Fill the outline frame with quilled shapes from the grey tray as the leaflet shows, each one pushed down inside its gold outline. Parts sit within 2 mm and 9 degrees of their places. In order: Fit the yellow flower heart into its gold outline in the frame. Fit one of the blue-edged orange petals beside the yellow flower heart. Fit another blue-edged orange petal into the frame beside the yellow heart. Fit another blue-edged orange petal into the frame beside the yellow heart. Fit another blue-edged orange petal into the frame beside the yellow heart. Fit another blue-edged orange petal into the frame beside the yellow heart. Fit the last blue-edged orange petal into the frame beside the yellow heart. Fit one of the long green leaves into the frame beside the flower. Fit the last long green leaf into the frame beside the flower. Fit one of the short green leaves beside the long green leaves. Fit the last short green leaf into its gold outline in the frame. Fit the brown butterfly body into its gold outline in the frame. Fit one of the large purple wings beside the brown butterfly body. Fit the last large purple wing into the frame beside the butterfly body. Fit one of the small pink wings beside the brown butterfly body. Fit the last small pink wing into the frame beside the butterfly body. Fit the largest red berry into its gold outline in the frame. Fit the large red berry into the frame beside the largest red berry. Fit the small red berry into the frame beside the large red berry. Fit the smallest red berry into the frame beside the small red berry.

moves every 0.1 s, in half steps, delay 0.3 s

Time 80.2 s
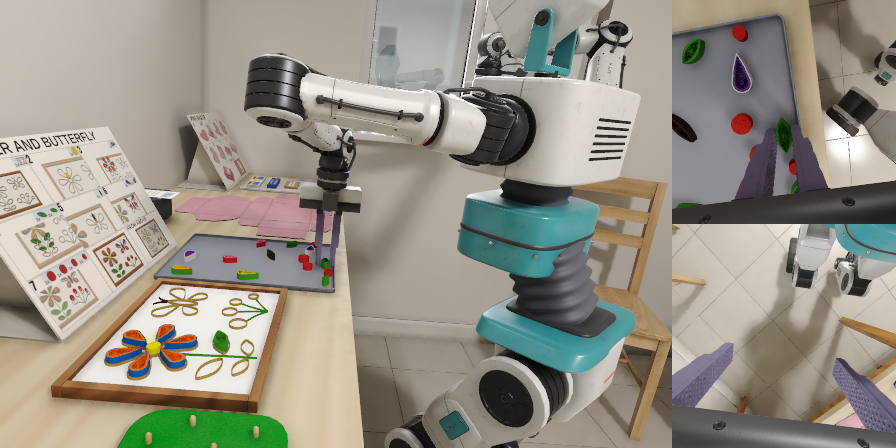C516 R598526540500600500424500435128e673450544 L503588473500600500600500498019e480499404

L472472423500508500500
L465478404500512500500
L464484396500514500500
L462488394498514500500
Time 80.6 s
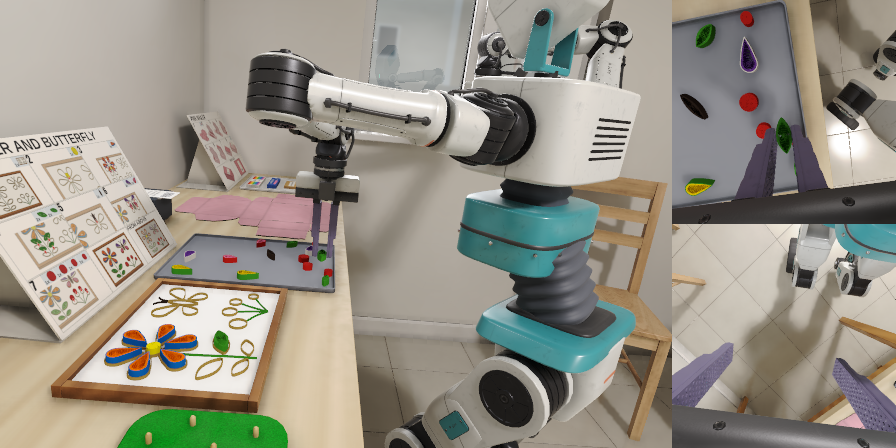C516 R598526540500600500424500435128e673450544 L499580462500600500600500495019e485500389

L460492392498512500500
L459494390498512500500
L461496390496514501500e586548434
L461498390496514501500
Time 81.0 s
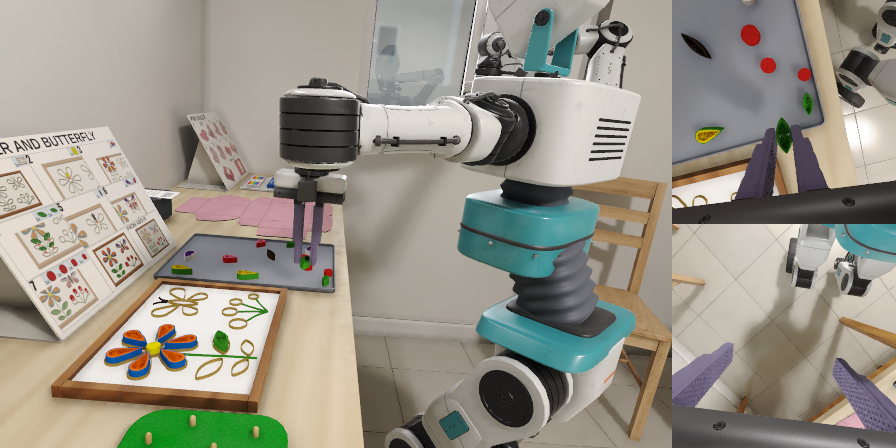C516 R598526540500600500424500435128e673450544 L490577439500600501599500485019e501511364

L460502392498512500500
L461504390498512500500
L459504390498514500500
L459506390498514500500
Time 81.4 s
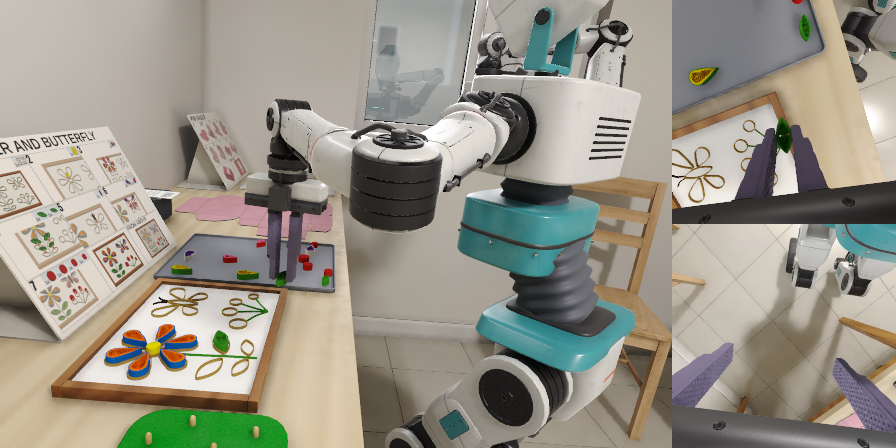C516 R598526540500600500424500435128e673449544 L482577415501600501597500475019e521519351

L459510390498512502500
L460512394496512503495
L466514406496512501500
L470518421498512500500
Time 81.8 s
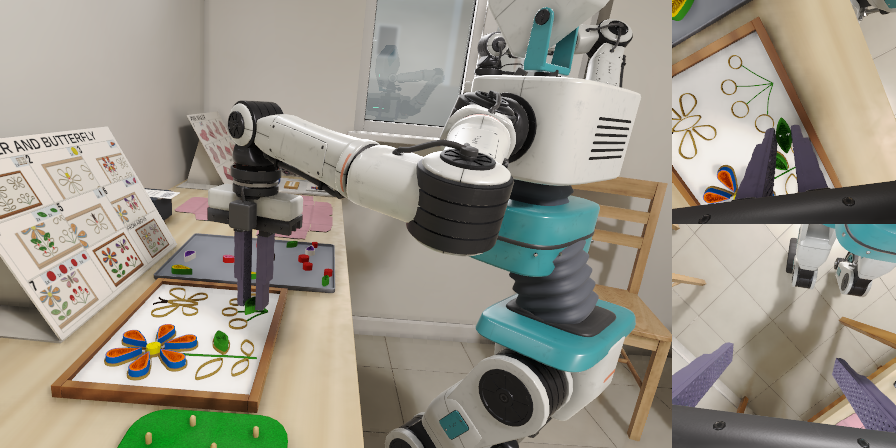C516 R598526540500600500424500435128e673449544 L473579391501600502594500465019e533520346

L476518443498508502500e506504499
L485516464498504502500
L494508485
L499502496
